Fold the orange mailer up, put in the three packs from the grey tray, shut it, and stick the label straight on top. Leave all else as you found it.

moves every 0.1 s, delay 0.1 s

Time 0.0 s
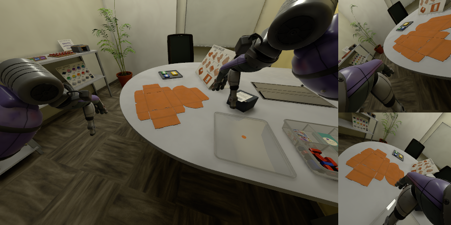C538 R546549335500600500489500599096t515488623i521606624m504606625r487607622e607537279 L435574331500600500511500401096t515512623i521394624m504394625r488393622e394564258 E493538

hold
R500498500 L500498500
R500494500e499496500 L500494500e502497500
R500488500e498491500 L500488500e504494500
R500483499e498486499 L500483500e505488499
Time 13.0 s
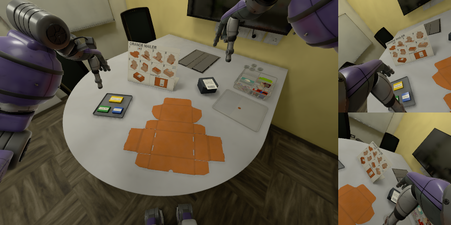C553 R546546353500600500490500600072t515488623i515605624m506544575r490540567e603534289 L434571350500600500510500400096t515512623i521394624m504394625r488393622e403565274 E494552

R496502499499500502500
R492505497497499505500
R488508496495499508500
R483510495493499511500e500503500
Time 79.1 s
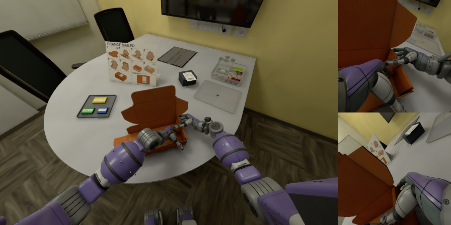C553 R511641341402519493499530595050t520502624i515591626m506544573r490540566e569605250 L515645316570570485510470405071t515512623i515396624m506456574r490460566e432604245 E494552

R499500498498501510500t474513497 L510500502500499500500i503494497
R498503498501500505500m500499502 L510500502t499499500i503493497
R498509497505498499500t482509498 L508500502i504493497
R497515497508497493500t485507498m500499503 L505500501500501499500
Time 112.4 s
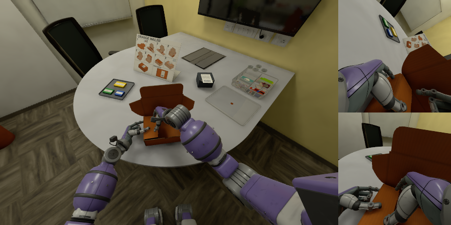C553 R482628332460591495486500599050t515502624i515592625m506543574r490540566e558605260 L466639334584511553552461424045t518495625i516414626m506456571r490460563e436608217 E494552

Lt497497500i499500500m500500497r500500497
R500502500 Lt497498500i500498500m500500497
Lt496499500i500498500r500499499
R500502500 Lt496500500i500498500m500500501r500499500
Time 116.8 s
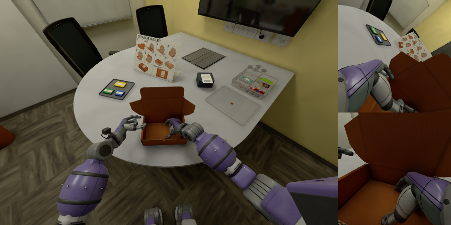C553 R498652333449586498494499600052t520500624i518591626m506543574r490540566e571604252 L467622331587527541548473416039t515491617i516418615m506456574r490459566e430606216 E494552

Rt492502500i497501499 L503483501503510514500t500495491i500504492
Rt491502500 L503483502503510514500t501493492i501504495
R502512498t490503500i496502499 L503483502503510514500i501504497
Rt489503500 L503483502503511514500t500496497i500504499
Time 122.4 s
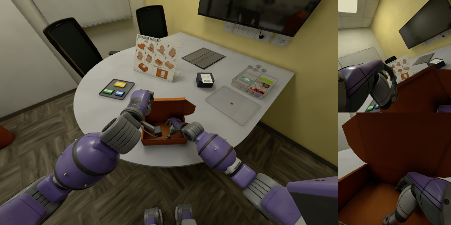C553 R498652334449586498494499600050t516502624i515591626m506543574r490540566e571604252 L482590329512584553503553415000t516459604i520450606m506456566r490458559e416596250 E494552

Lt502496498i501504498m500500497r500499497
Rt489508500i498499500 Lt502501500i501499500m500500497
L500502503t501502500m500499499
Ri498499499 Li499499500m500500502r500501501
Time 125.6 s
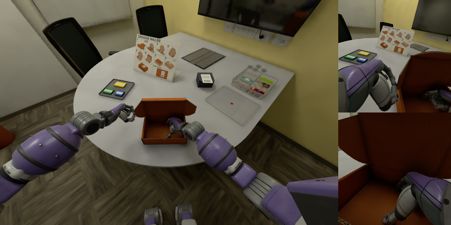C553 R498652334449586497494500600050t517503625i514593625m506543574r490540566e571604253 L460621335565575515523500403000t517462605i521449606m507455564r490458557e396583240 E494552

Ri500497500 L506499496500494500500t501490494i501507496
Rt491503499 L483499502500501500500t503484490i503513491m500500501r500500501
L468499503500506500500t502487492i503511493m500500497r500499498
L469499498500507500500t501491495i502507496
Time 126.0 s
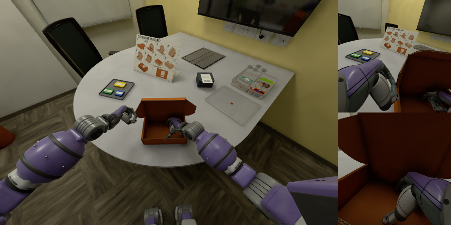C553 R498652334449586497494500600051t517502625i515593625m506543574r490540566e571604252 L457621334565575516524500403000t517460604i520450605m507456566r490458559e394582238 E494552

Ri500497501 L480499498500505500500t501496498i502502499m500500497r500499497
Lt500501500i501498501m500500497
Ri500496501 L500501501t500502501i500497502m500499499
Rt490503499 Li499498501m500500502r500501501
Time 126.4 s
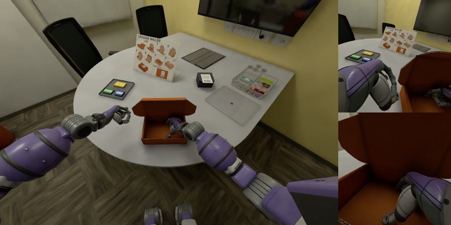C553 R498652334449586498494499600051t518502624i515593625m506543574r490540566e571604252 L452621334565574513520500402000t517461604i521448607m507456562r490457556e390576238 E494552

Lt500497499i500503499m500500504r500501503
Ri499496500 Lt502489494i502510494r500501503
Rt490503500 L499500500t503483489i503515489m500500501r500500501
Ri499495500 Lt503486491i504512491m500499498r500499498
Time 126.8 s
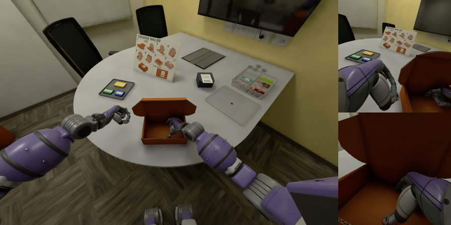C553 R498652334449586498495499600051t517502624i515593625m506543574r490540566e571604252 L452621333565575513520500402000t517460604i519449606m507456566r490458559e390576237 E494552

Lt502490495i503509495m500500497
L500501500t501496497i501504498m500500497r500499498
Ri500495501 Lt501501500i501499501m500499497r500499498
Lt500501500m500499499r500500499
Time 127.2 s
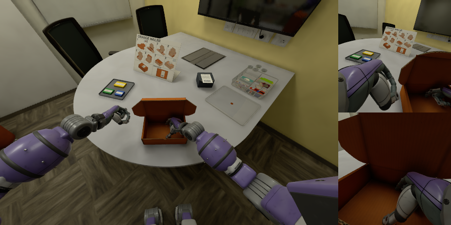C553 R498652334449586498494499600051t517502624i515592625m506543574r490540566e571604252 L452621333565575513520500402000t517461605i520450606m507455562r490457556e390576237 E494552

R499506496 L490501507499499503500i500498501m500500503r500501502
R499492496 L473502516497498510500m500501504r500502503
R500473495500501498500 L459503523495497515500t501493496i501506496m500501505r500501504
R502453495501503496500t497499500i500501500e506498499 L455503525495497516500t502486492i502513491m500501502r500500502
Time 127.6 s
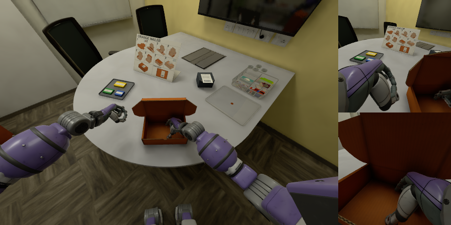C553 R499649332451587497494500600046t509505624i515588626m506543574r490540566e571604251 L444621337558580512522499402000t517461605i520448607m507455565r490458558e389575238 E494552

R508450489501504493500t505501498i500497493e507497499 L456504524495496516500t503485490i502514489m500500499r500499499
R515456483500504491500t507507491i500492484e511496497 L456505524495496517500t502489494i501509494m500500497r500499497
R525466476500503490500t506511483i501491483 L455504525495496517500t502494497i501505497m500500497
R534477471499501488500t503509485i500498492 L455505524495497517500t502499499i501501499m500500497r500499498
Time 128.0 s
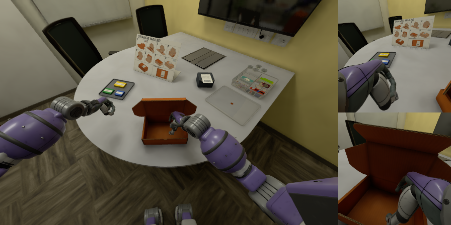C553 R503630328459591501500499600036t514510619i515580614m506543574r490540566e574604250 L425623347538592509527498404000t516459604i519450606m507456564r490457557e390572247 E494552

R542486472499499489500t501503492i501498496 L456505524495496517500t501502501i500498501r500499498
R547491478499499492500t499499501i500499499 L456505524496496517500t500502501m500499501r500500501
R553494484499499495500t500503500i501494497m500500498r500500498 L455505525496496517500m500500503r500502503e511493528
R556496489499500497500t500501499i500500499m501500500r500499500 L455505525495496517500t501498498i501503498m500500504r500502504
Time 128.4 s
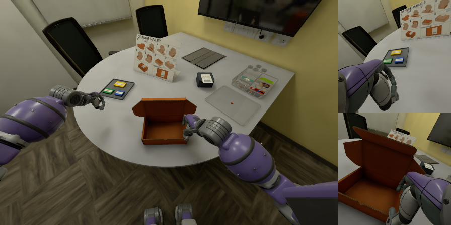C553 R524624317472596500500500600029t516516609i516576607m506543573r490540566e592596242 L404626358513599503533499406000t517461605i520448607m507455564r490457557e394569259 E494552

R558497492i500501500m500500501r500500501 L465504520496497514500t502490495i502510494
R558498494r500500501 L483503510t503484490i503515489m500500501r500499500
R558498494500500499500e544450479 Lt502487492i503512491m500500497r500499497
R557498494 Lt502492495i503508495
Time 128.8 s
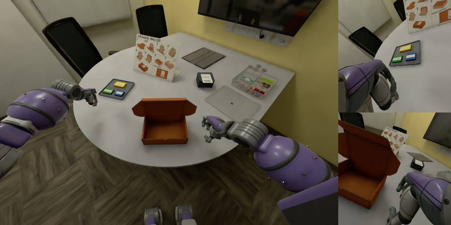C553 R548623314474596500500500600029t516517607i516577607m506543574r490540566e611579232 L394626363501600500535499406000t517459604i519449606m507456565r490457558e398568266 E494552

R557497494500501499500 Lt501497498i502503498m500500497r500499498
R558497494 L500501500t501502501i501499501m500500497r500499498
R557497494 Li501498501m500499499r500500499
R558497494500500498500 Lt500502501m500500502r500501502
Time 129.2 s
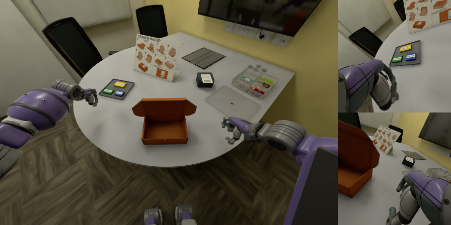C553 R571621311474597500500500600029t516517607i516577607m506543574r490540566e622558224 L394627363500600500535500407000t517461605i521448607m507455562r490457555e398568266 E494552

R546498495 Lt500498498i500502498m500501505r500502504
R523499497 Lt501490495i501509494
R507500499 Lt503484490i503514489m500500501r500500501
Lt502487493i503512492m500499498r500499498
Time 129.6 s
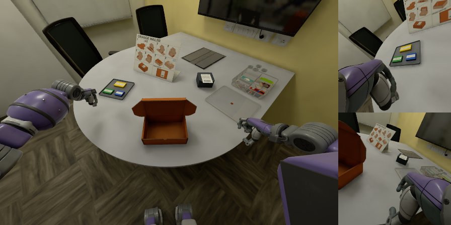C553 R583621310475597500500500600029t516517607i516577607m506543574r490540566e623553219 L394627363500600500536500407000t517459603i519449606m507456566r490458559e398568266 E494552

Lt502492495i503508495m500500497
L500500500t501497498i502503498m500500497r500499498
Lt500502501i501499501m500500497r500499498
L500500500t500503501i501498501m500499499
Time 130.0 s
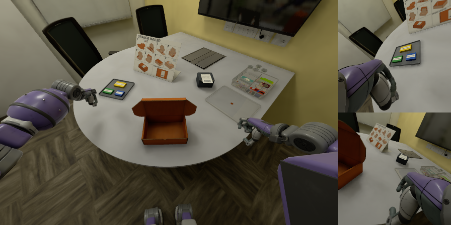C553 R583621310476597500500500600029t516517607i516577607m506543574r490540566e623553219 L394627363500600500536500407000t517460604i521449606m507456562r490457556e398568266 E494552

R499500499 Lm500500502r500501501
Lt501498499i500502499m500500505r500502503
Lt502490495i502509494r500501503
Lt503484490i503515489m500500501r500500501
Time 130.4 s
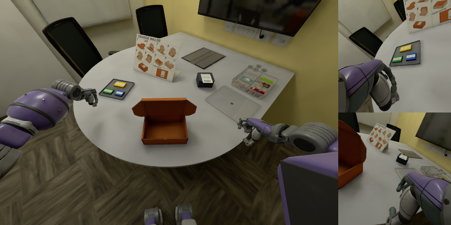C553 R583621309476597500500500600029t516517607i516577607m506543574r490540566e623553219 L394626363500600500536500407000t517460604i519449606m507456566r490458558e398568266 E494552

Lt502487493i503512492m500500497r500499498
Lt501492496i502507496 B500501499
Lt501497498i502503498m500500497r500499498 B501504497
Lt500502501i501499501m500499497r500499498 B501508494
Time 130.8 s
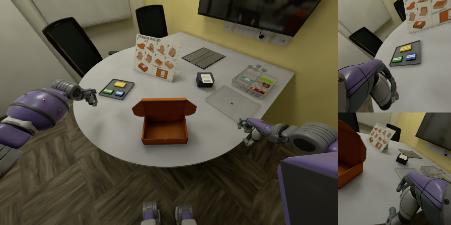C553 R583621309476597500500500600029t516517607i516577607m506543574r490540566e622553219 L394626363500600500536500407000t517459604i520449606m507456563r490457556e397568266 E494552

Li501498501m500499500r500500499 B502511491
Lt500502501m500500503r500501502 B502514489
R500500500 Lt500498498i500502498m499501505r500502504 B503516487
L500500500t501490494i501510493 B503519485
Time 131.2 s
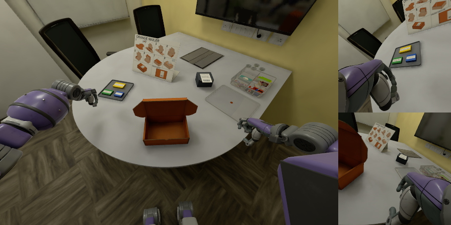C553 R583621309476597500500500600029t516517607i516577607m506543574r490540566e622553219 L394626363500600500536500407000t517461605i521448607m507455565r490458557e398568266 E494552

Lt503484490i503515489m500500501r500500501 B504522482
Lt503487493i503512492m500500497r500499498 B505525480
Lt502492495i503508495 B505527478
Lt501497498i501503498m500500497r500499498 B505529476
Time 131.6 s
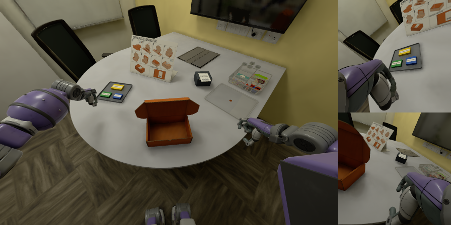C553 R583621309476597500500500600029t516517607i516577607m506543574r490540566e623553219 L394626363500600500536500407000t517459604i519449606m506456564r490458557e398568266 E494552

Lt501502501i501499501m500499497r500499498 B506531475
Li501498501m500499499r500499499 B507533473
Lt500502501m500500503r500501501 B507536471
Lt500498499i500502499m500501505r500502503 B507537470
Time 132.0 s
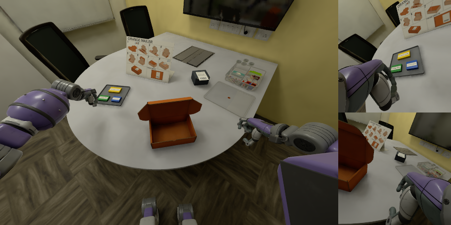C553 R583621310476597500500500600029t516517607i516577607m506543574r490540566e624553220 L394626363500600500536500407000t518461605i520448607m506455562r490457555e399568265 E494552

Lt501490495i501509494r500501503 B507538470
Lt503484490i503514489m500500501r500500501 B507539468
Lt502487492i503512491m500499497r500499498 B508540467
Lt502492495i503507495m500500497 B508541467
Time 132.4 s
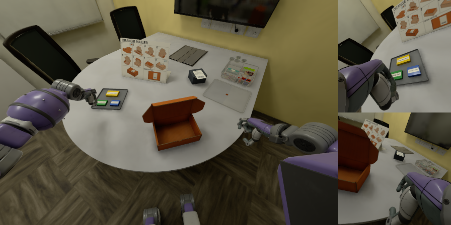C553 R583621309476597500500500600029t516517607i516577607m506543574r490540566e623553219 L394626363500600500536500407000t517459604i519449606m506455565r490458558e398568266 E494552

Lt501497498i502503498m500500497r500499498 B508542467
Lt500502501i501499501m500499497r500499498 B508542466
Lt500503501i500498501m500499500r500499499 B508541466
Li499498501m500500503r500501502 B508542466
